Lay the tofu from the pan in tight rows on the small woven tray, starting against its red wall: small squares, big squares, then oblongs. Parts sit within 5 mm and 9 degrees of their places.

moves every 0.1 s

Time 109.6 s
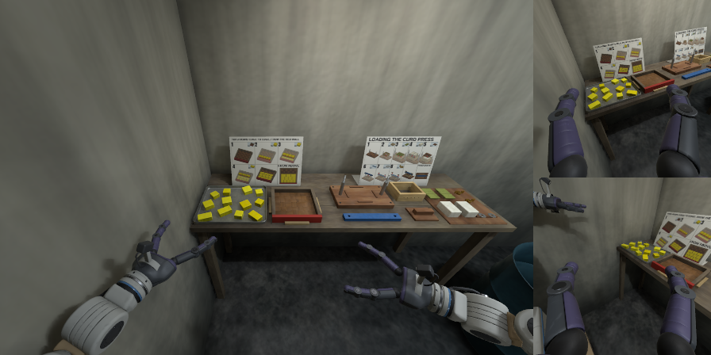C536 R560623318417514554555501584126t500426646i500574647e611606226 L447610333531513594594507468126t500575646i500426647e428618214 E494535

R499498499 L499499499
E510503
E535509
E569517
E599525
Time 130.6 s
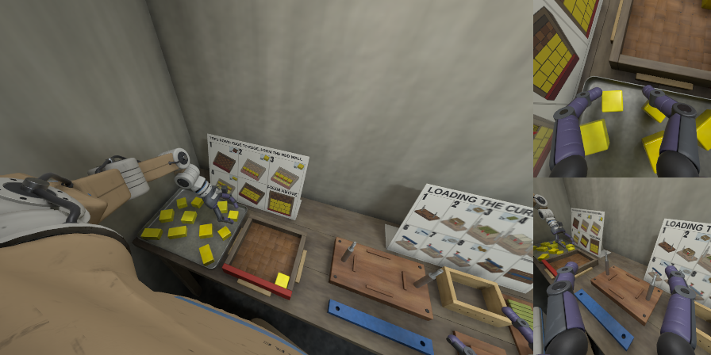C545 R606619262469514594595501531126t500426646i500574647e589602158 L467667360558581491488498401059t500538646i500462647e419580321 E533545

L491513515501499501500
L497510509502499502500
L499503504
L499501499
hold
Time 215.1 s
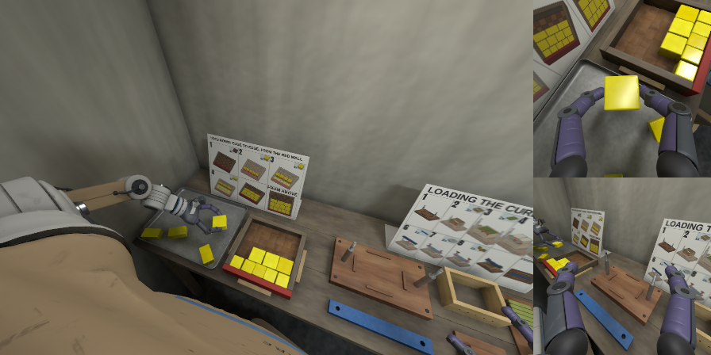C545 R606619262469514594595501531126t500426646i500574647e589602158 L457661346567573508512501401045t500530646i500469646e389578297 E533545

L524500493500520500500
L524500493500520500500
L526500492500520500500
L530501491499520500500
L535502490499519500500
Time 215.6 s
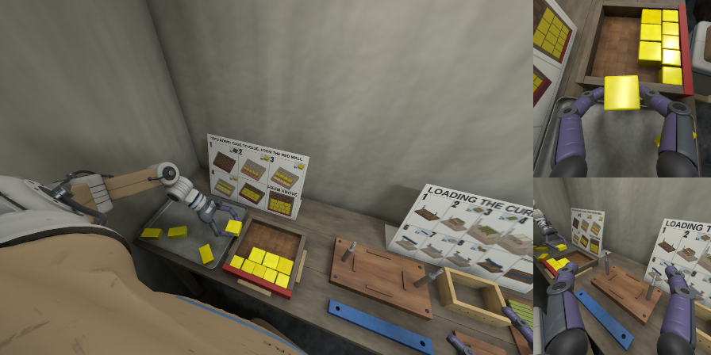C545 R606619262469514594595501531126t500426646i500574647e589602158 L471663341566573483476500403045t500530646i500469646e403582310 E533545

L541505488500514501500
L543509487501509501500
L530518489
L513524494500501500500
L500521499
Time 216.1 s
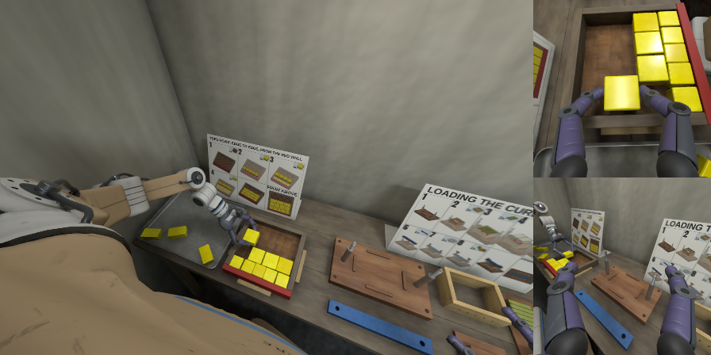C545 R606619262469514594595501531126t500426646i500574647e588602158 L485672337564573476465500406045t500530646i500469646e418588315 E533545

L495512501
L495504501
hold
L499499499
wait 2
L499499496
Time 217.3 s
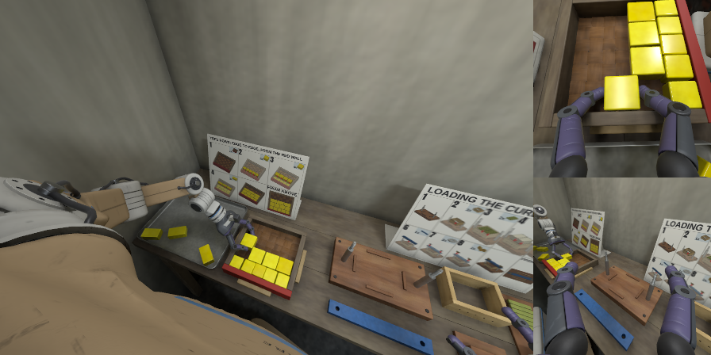C545 R606619262469514594595501531126t500426646i500574647e588602158 L483675334564573476465500406045t500530646i500469646e417590313 E533545

L497499492
L498499492
L498499495
hold
hold
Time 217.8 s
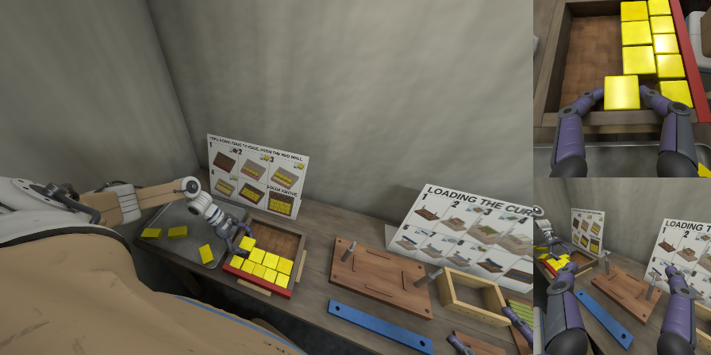C545 R606619262469514594595501531126t500426646i500574647e588602158 L482675331564573476465500406045t500530646i500469646e415590311 E533545

hold
L500498499499501501500t500495499i500507499
L500497499497501503500t500501500i500501500
L500495501492502507500t500502500i500498500
L500494501488503511500t500504500i500496500
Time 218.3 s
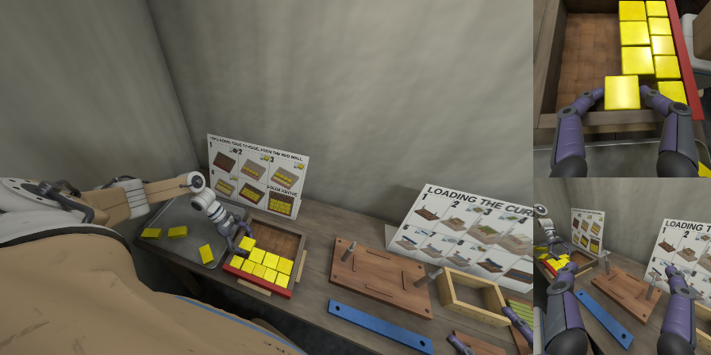C545 R606619262469514594595501531126t500426646i500574647e589602158 L482674332558575469463490407049t500533646i500467647e419589314 E533545

L500492501486504513500i500496500
L500491500486504513500e556481528
L498491497489503511500t500502500i500499500e547482521
L496493494493502508500e528489510
L495496488496501505500e502499501
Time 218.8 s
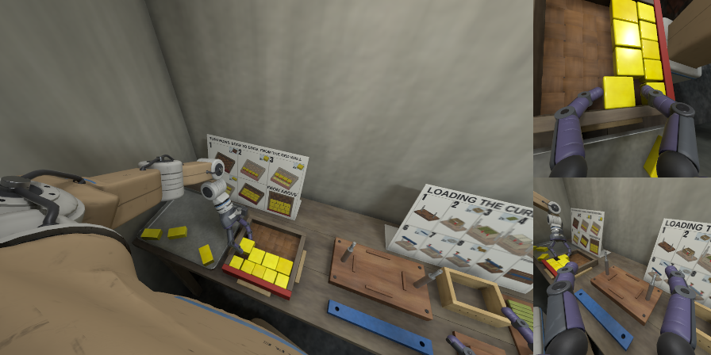C545 R606620261469514594595501531126t500426646i500574647e588602158 L480672330543576452463466413056t500536646i500464647e439583325 E533545

L494497487e483504496
L494497488e479504495
L496498490e484502496
L498498493e491500498
L498498496e495499500
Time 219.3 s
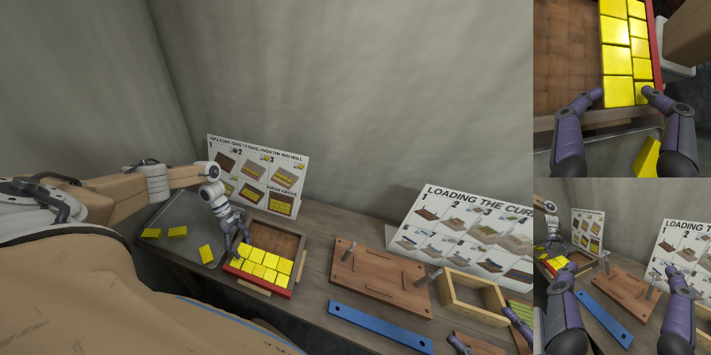C545 R606619262469514594595501531126t500426646i500574647e588602158 L479671325542577451463465414056t500536646i500464647e431584323 E533545

hold
hold
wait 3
L499499498
hold
hold
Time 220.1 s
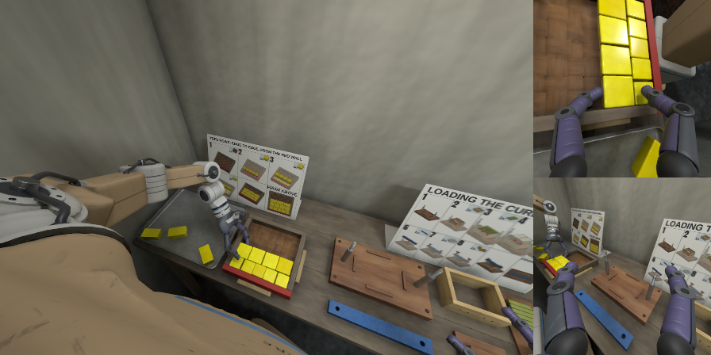C545 R606619261469514594595501531126t500426646i500574647e588602158 L479671325542577451463465414056t500536646i500464647e430584323 E533545

hold
L499488503t500501500i500499500
L498478510e494486507
L489479522501498499500e497479513
L479486533502496499500e504477514
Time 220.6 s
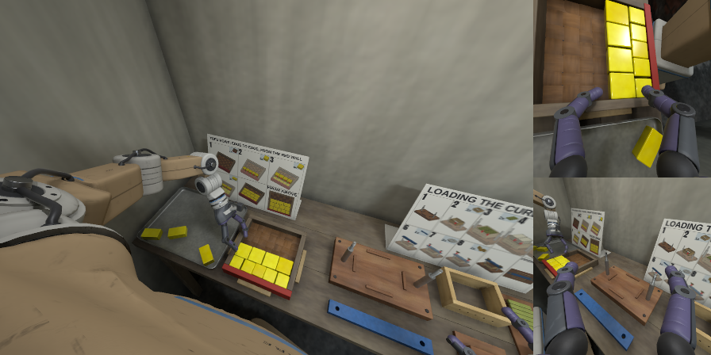C545 R606619262469514594595501531126t500426646i500574647e588602158 L475665332543577453465466413058t500537646i500463647e428579325 E533545

L472490541504491499500e499480511
L470493541506487499500e490487505
L467494538507484498500
L464495533508483499500
L458497526508483499500
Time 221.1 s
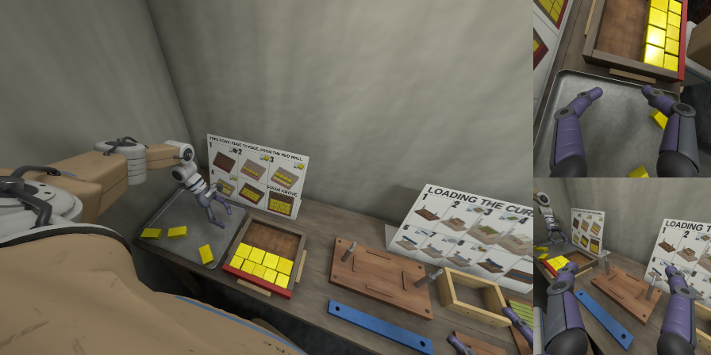C545 R606619261469514594595501531126t500426646i500574647e588602158 L459662352554580474488477403058t500537646i500463647e420572327 E533545

L454498518508483500500
L451500506508483500500
L449500497508482501500
L451500490508483501500
L454501485508484501500
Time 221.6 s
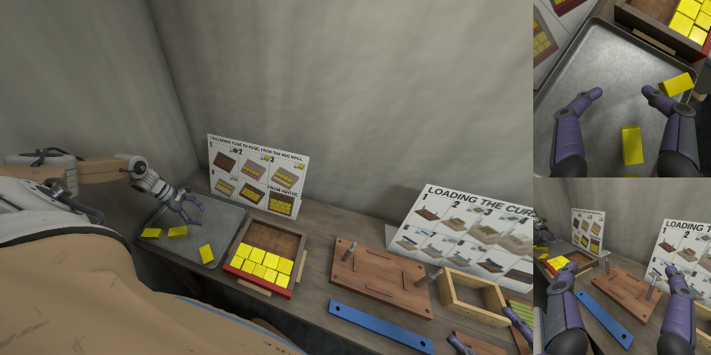C545 R606619262469514594595501531126t500426646i500574647e589602158 L434663354556583502518490402058t500537646i500463647e394568311 E533545

L457502482507485501500
L456502479507485502500
L459504479506488501500
L463507481504491500500
L473513487
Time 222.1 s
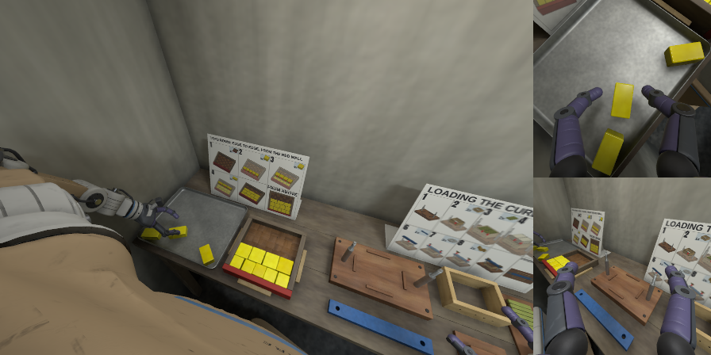C545 R606619262469514594595501531126t500426646i500574647e589602159 L414665346552583520537499407058t500537646i500463647e382557301 E533545

L488518494501498500500
L499514498
L501506498
hold
hold
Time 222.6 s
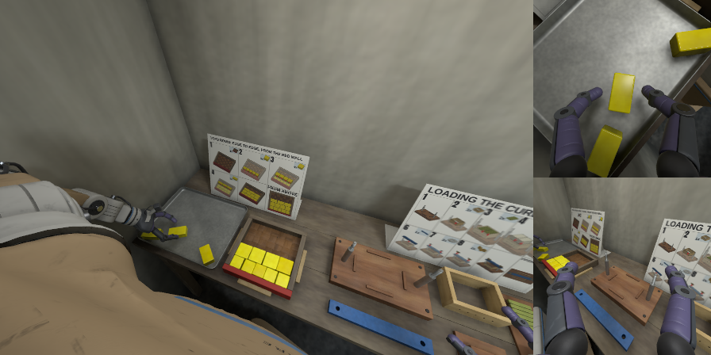C545 R606619262469514594595501531126t500426646i500574647e589602159 L411671345551583521539500408058t500537646i500463647e383563299 E533545

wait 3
L501498499
hold
hold
L500508499t500498500i500502500
L499516499t500495500i500505500
L500515499t500495500
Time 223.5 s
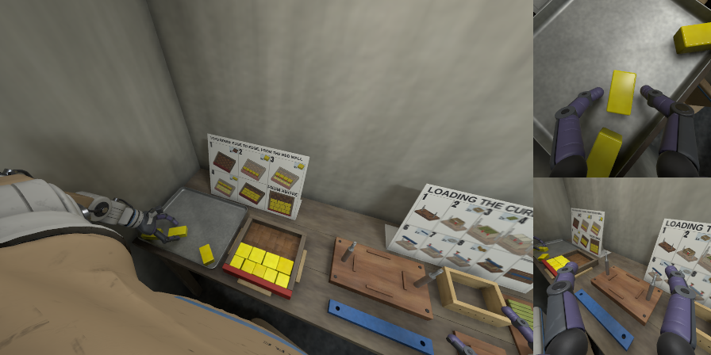C545 R606619262469514594595501531126t500426646i500574647e589602159 L411675345552583521539500408052t500534646i500466647e384567298 E533545

L501508499t500495500i500505500
L500504498t500495500i500505500
Lt500495500i500505500
Lt500495500i500505500
Lt500495500i500505500
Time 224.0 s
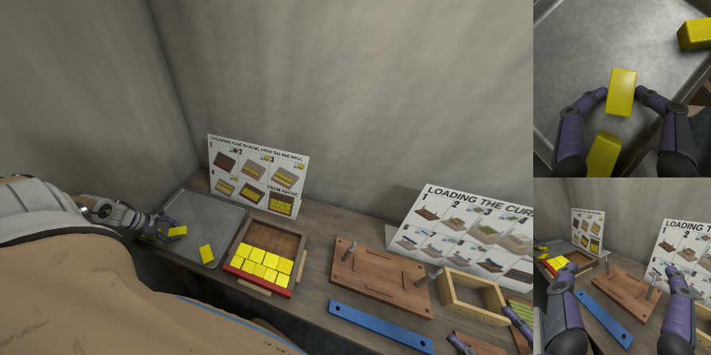C545 R606619262469514594595501531126t500426646i500574647e589602159 L411677345551583521539500408038t500527646i500472647e385570298 E533545

Lt500495500i500506500
Lt500498499i500503499
L500497499t500496499i500507498
L499487499t500492497i500512496
L502475500t500491497i500514496
L515468501500502500500t500490497
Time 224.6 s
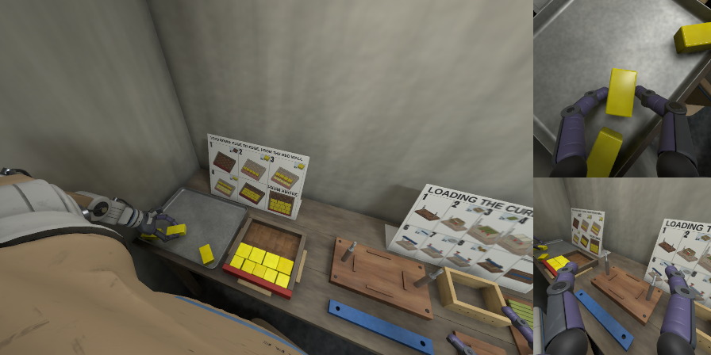C545 R606619262469514594595501531126t500426646i500574647e589602158 L411673345551583522539500408034t500525646i500474646e383565298 E533545

L530468502500505500500
L543476504500509500500
L551485506500512499500
L554491506500514499500
L555492506500515500500
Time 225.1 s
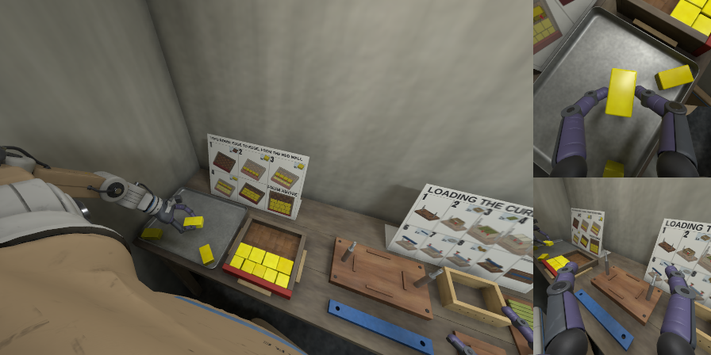C545 R606619262469514594595501531126t500426646i500574647e589602158 L433663348554583513523500403034t500525646i500474646e384560303 E533545

L556492506500515500500
L555493505499515500500
L555494503499516500500
L556494501500516500500
L556495496500514500500
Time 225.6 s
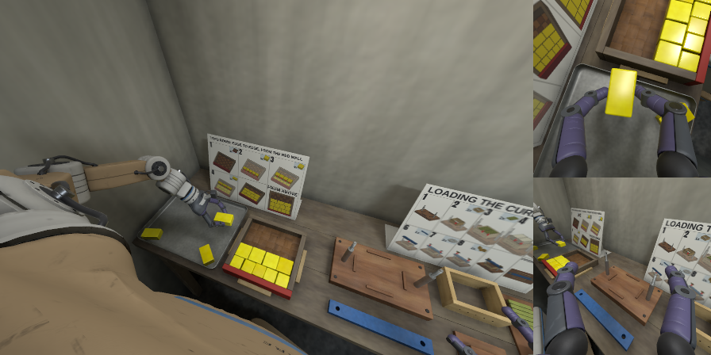C545 R606619262469514594595501531126t500426646i500574647e589602158 L462660350556583497496500400034t500525646i500474646e398574312 E533545

L556497492500511500500e535516518
L553499487500507500500
L553501482
L550502479
L550502478
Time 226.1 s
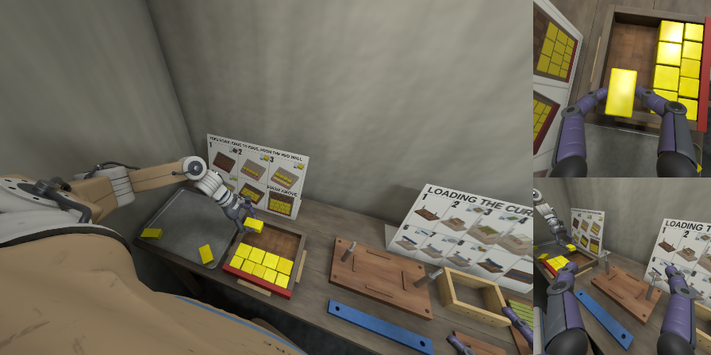C545 R606619261469514594595501531126t500426646i500574647e588602158 L488661344555583491484500401034t500525646i500474646e413583317 E533545

L550503477
L549504477
L546508478
L542514480
L527521486
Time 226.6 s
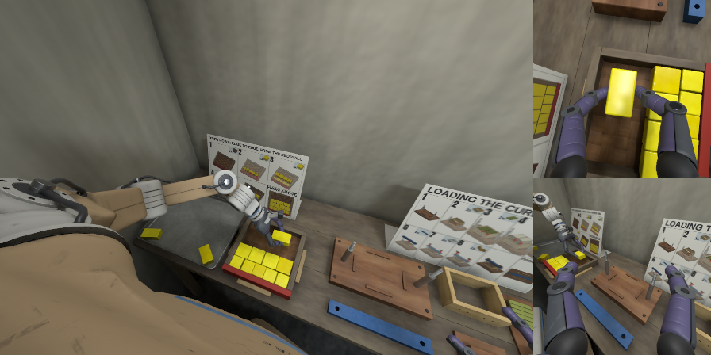C545 R606619262469514594595501531126t500426646i500574647e588602158 L515666332555583491484499401034t500525646i500474646e430592315 E533545

L514525492
L505520494
L504511494
hold
L500500498
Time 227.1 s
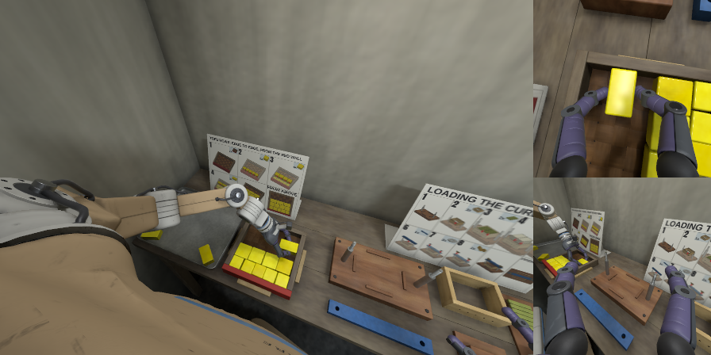C545 R606619261469514594595501531126t500426646i500574647e588602158 L520675329555583491484499401034t500525646i500474646e436596313 E533545

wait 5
L498499500
hold
hold
hold
L499498500499500501500t500495499i500507499
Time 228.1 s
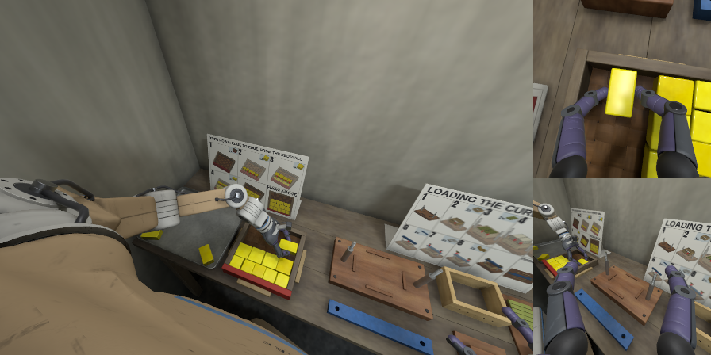C545 R606619262469514594595501531126t500426646i500574647e588602158 L520675329555583491484500401034t500525646i500474646e436596313 E533545

L499497500497500502500t500499500i500501500
L501496501492500504500t500502500i500498500
L502495501488500507500t500504500i500496500
L503493500485500509500
L502493499485501509500t500503500i500499500
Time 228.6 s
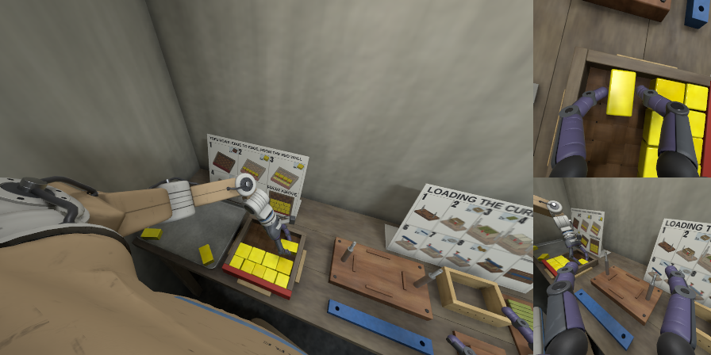C545 R606619262469514594595501531126t500426646i500574647e588602158 L521674329547585478485483403041t500528646i500471647e447592317 E533545

L500493495488501507500
L497494491492500505500
L495496488496500503500
L494497487
L494499488
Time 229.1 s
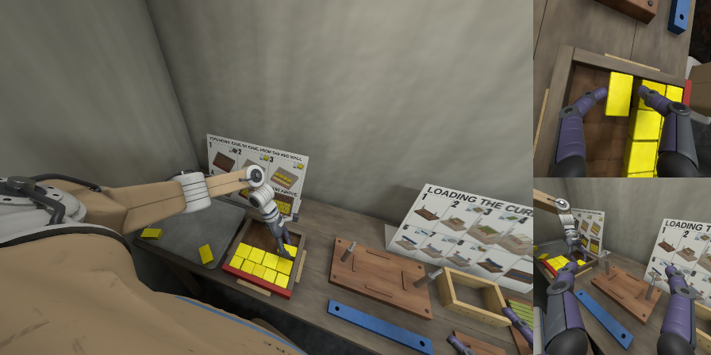C545 R606619261469514594595501531126t500426646i500574647e588602158 L520672325541585466487469406043t500530646i500470647e453589319 E533545

L495499490
L497498493
L498499496
L498499498
hold
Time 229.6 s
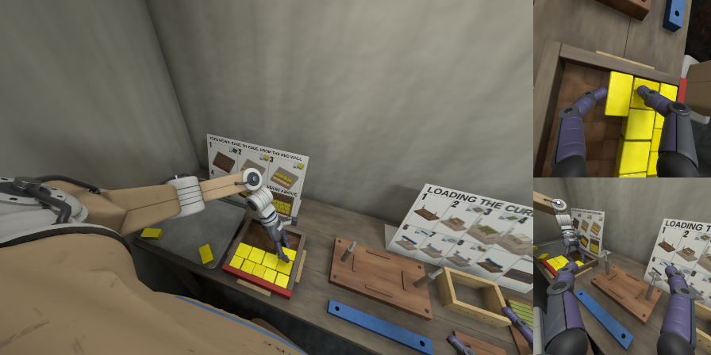C545 R606619261469514594595501531126t500426646i500574647e588602158 L518672322541585466487469406043t500530646i500470647e450591318 E533545

hold
L495490502t500506500i500494500
L488482505500499500500t500518500i500480499
L472484504501497498500t500516500e462498503
L456490500502494497500i500489500
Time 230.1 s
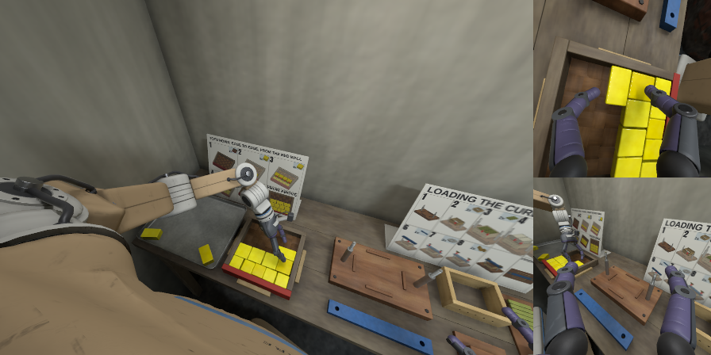C545 R606619261469513594595501531126t500426646i500574647e587602158 L513667324542585468488470405073t500545646i500455647e441590319 E533545

L449493497504489495500
L447494496506485493500
L449495496507484492500i500501500
L451496497507484492500
L451497497508484493500
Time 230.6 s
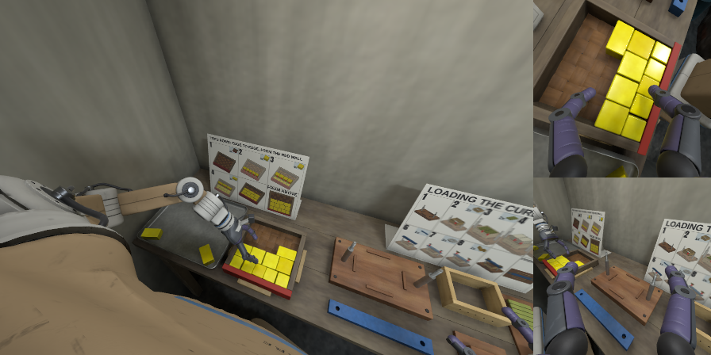C545 R606619262469513594595501531126t500426646i500574647e589602158 L490665323554583486507479402078t500547646i500452647e404588305 E533545

L451499497508484493500
L450501497509483493500
L451503498510483493500
L448504498511483494500
L448505499511484496500
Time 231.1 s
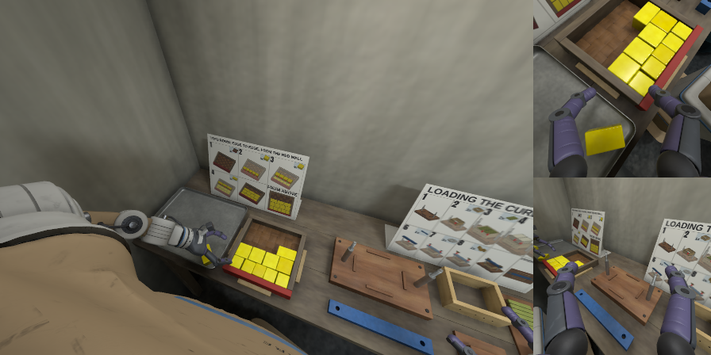C545 R606619262469514594595501531126t500426646i500574647e589602159 L463665322563575518536492407078t500547646i500453647e383573289 E533545

L451506499509488497500
L455507499507491498500e491491483
L469511501e497501488
L485514502502497500500e503511491
L495511501
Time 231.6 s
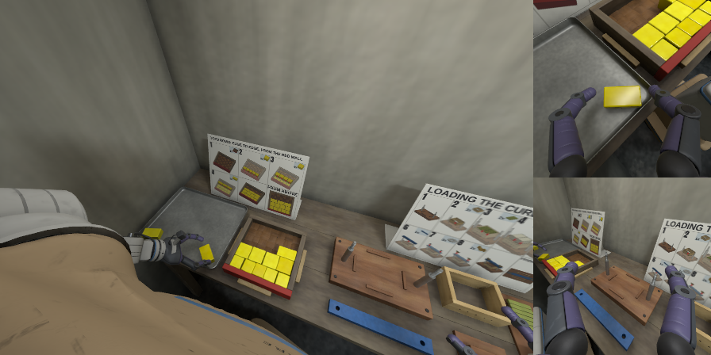C545 R606619262469514594595501531126t500426646i500574647e589602159 L445670323562571533548499412078t500547646i500453647e379571281 E533545

hold
hold
hold
L500504500
L501508501500501500500
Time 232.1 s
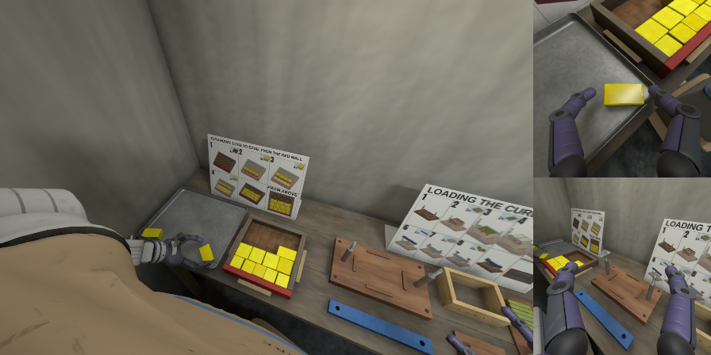C545 R606619262469514594595501531126t500426646i500574647e589602159 L444672323562571534548500412078t500547646i500453647e380573280 E533545

L500507501
L498504502
L496501507
L495499510
L495498507
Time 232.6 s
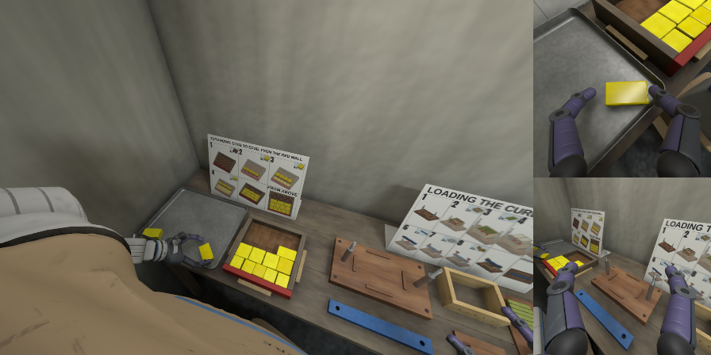C545 R606619262469514594595501531126t500426646i500574647e589602159 L443675326562571534548500412078t500548646i500453647e381575281 E533545

L498499503
L501501499
L502503496
L501505496
L500506498
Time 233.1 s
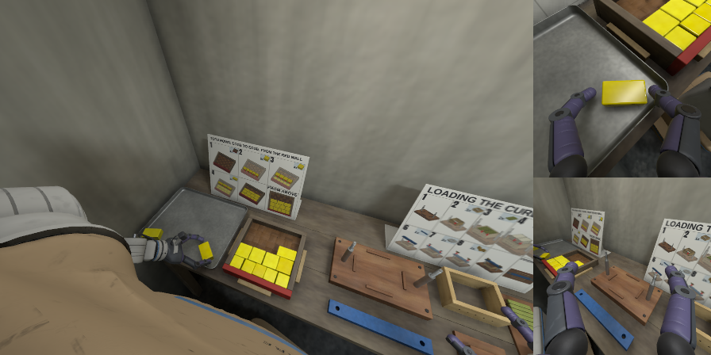C545 R606619262469514594595501531126t500426646i500574647e589602159 L443676326562571534548500412078t500548646i500453647e382577281 E533545

L500504499
hold
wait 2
Lt500496500i500505500
hold
Lt500496500i500505500
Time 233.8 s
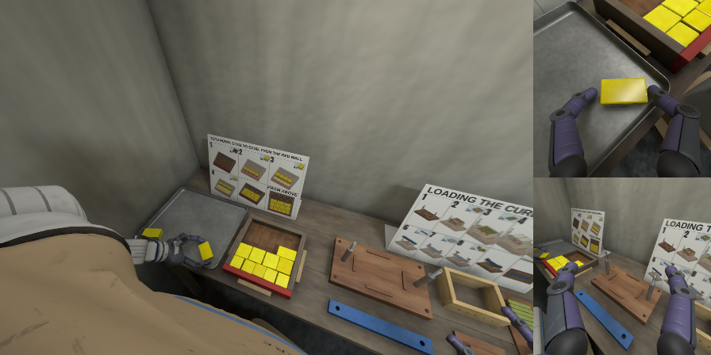C545 R606619262469514594595501531126t500426646i500574647e589602159 L443678326562571534548500412074t500546646i500455647e382578280 E533545

Lt500496500i500505500
Lt500496500i500505500
Lt500496500i500505500
Lt500499500i500501500
Lt500496500i500505500
Lt500493499i500511498
Lt500490499i500514498
hold
Lt500489499i500514498
hold
Li500515498
hold
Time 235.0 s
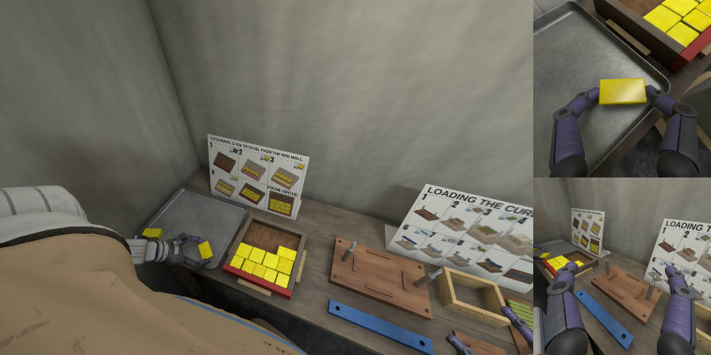C545 R606619262469514594595501531126t500426646i500574647e589602159 L443678326562571534548500412062t500540646i500461646e382578280 E533545

L500493500
L500483500
L500477499500496500500
L501480499500490500500
L501486499501484500500
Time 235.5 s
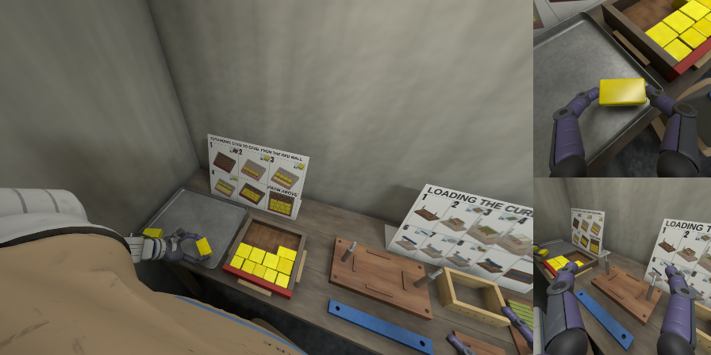C545 R606619262469514594595501531126t500426646i500574647e589602159 L443670326558571539556500417062t500540646i500461646e379572280 E533545

L501490499501482500500
L501492499500481499500
L501493500500481499500
L500494501501481500500e504512479
L501495503501481500500
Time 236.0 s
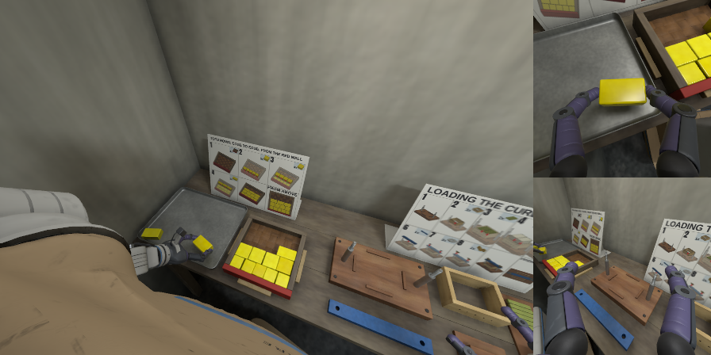C545 R606619262469514594595501531126t500426646i500574647e589602159 L443667327542571557581500441062t500540646i500461646e379575269 E533545

L501497503500481500500
L501498504500481500500
L500500503500481500500
L501501503501482500500
L501503502500481500500
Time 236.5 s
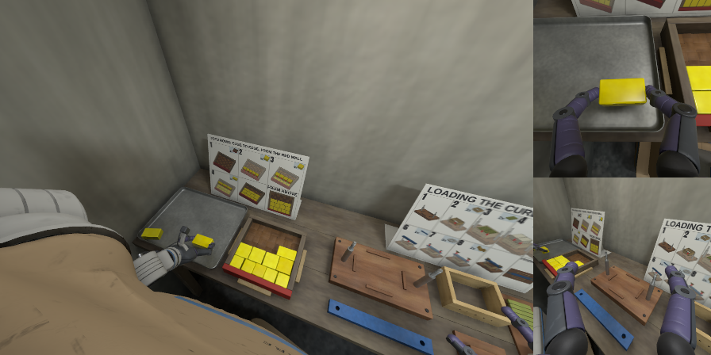C545 R606619262469514594595501531126t500426646i500574647e589602159 L442667329521571568596500471062t500540646i500461646e386586258 E533545

L501504502500481500500
L501504501500481501500
L501504501500481501500
L501509500500483500500
L501516500500488500500
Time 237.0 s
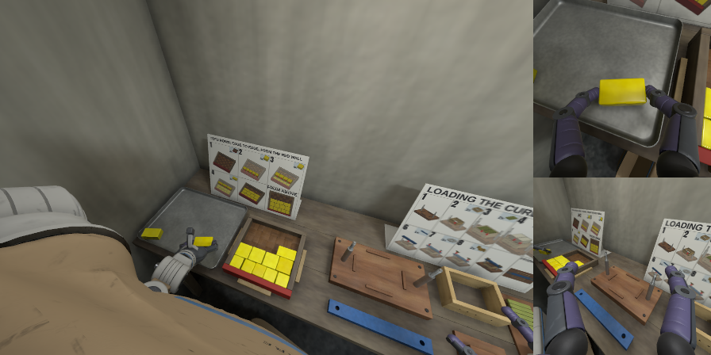C545 R606619262469514594595501531126t500426646i500574647e588602159 L442671330498571570600500503062t500540646i500461646e402599248 E533545

L500518500500492500500e520513500
L500516500e511508503
L499511500e505504503
hold
hold
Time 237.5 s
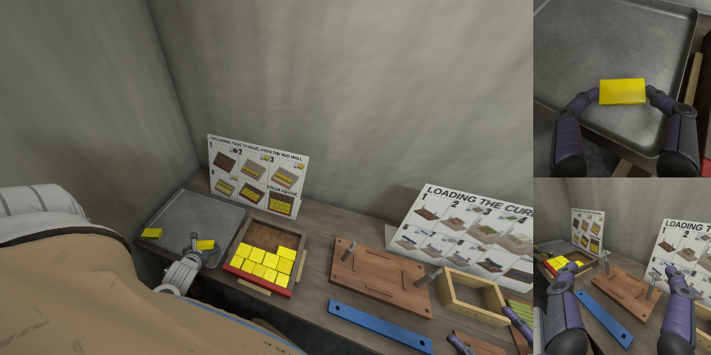C545 R606619262469514594595501531126t500426646i500574647e589602159 L442677330495571570600500508062t500540646i500461646e408603248 E533545

hold
Lt500495499i500507499
Lt500501500i500501500
Lt500502500i500498500
Lt500504500i500496500
Lt500506500i500493500
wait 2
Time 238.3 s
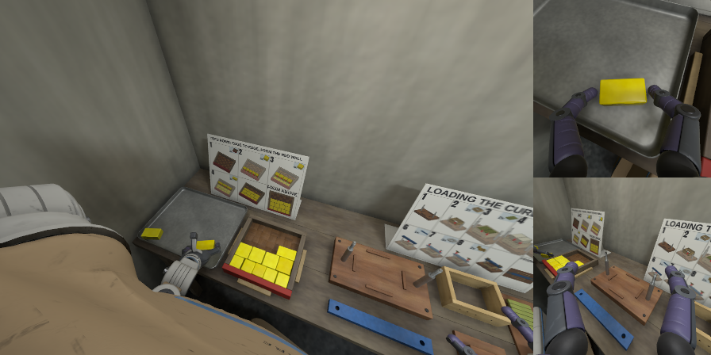C545 R606619262469514594595501531126t500426646i500574647e589602159 L442677330495571570600500508077t500548646i500454647e408603248 E533545

hold
L500498500
L500496500t500499500
L499492499
L499486499
L499483500
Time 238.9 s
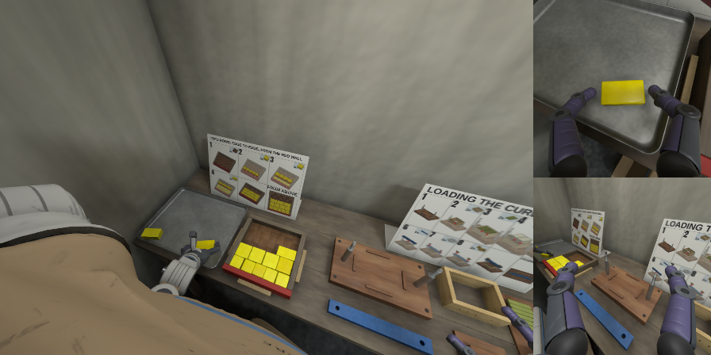C545 R606619262469514594595501531126t500426646i500574647e589602159 L442674330495571570600500508077t500547646i500453647e407602247 E533545

L499484500
L499488500
hold
hold
L499499500
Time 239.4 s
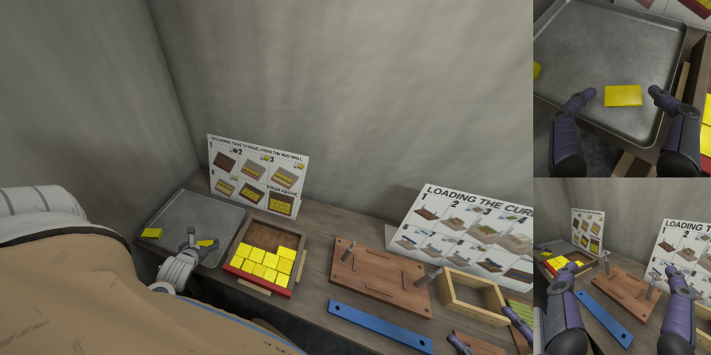C545 R606619262469514594595501531126t500426646i500574647e589602159 L442670330495571570600500508077t500547646i500453647e406601246 E533545

hold
L499499500501504500500t500491500i500505500
L498500501501512500500
L497501501500518500500t500496500i500505500
L497500500500520500500t500497500i500505500e465476522
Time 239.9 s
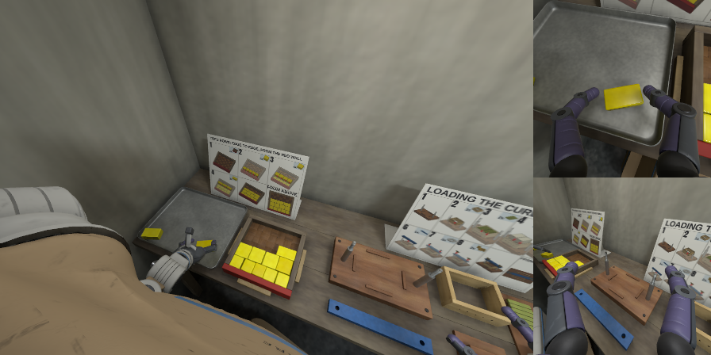C545 R606619262469513594595501531126t500426646i500574647e588602159 L442670331504570571600500494065t500539646i500458647e398597249 E533545

L497500500500520500500i500505500
L498500500499520499500t500496500i500504500
L498500500499520499500t500499500
L498500500500520500500
L498500500500520500500
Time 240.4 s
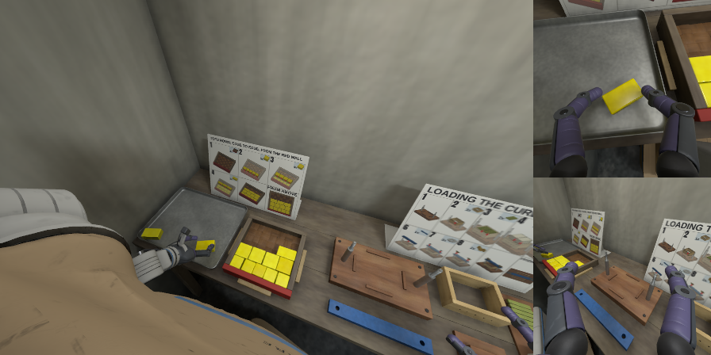C545 R606619262469514594595501531126t500426646i500574647e589602159 L442670330531571564590501456058t500537646i500463647e385585262 E533545

L498499501500519499500
L498500501500520500500
L498500501500519500500
L499499501500520500500
L499499501499520500500
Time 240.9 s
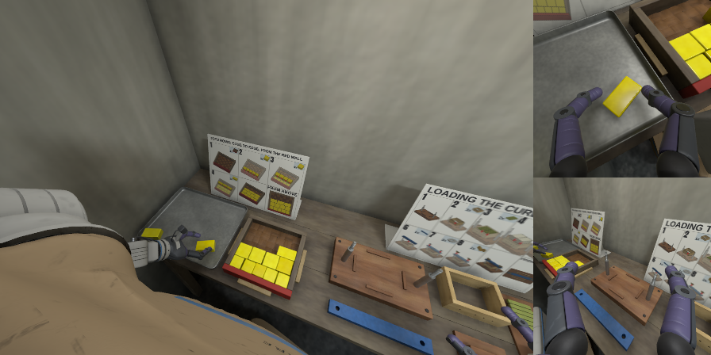C545 R606619262469514594595501531126t500426646i500574647e589602159 L442671330551570549569500427058t500537646i500463647e380576274 E533545

L498500501499520500500
L498500501500520500500
L499499501500520500500
L499499501500520500500
L499499501500519500500
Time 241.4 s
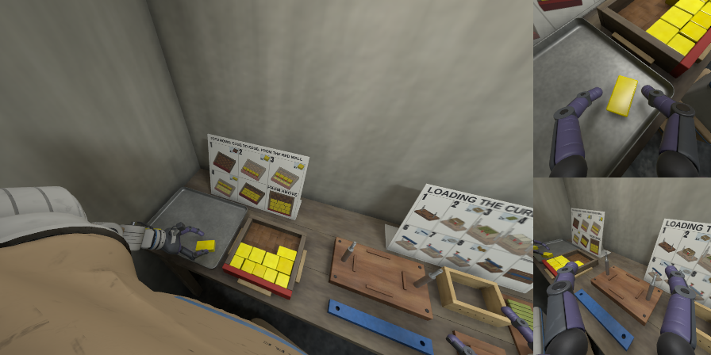C545 R606619262469514594595501531126t500426646i500574647e589602159 L442671330565571527538500408058t500537646i500463647e381572286 E533545

L500500501500519500500
L499500502500520500500
L499500501499520500500
L499499501499515500500
L500499500500508500500
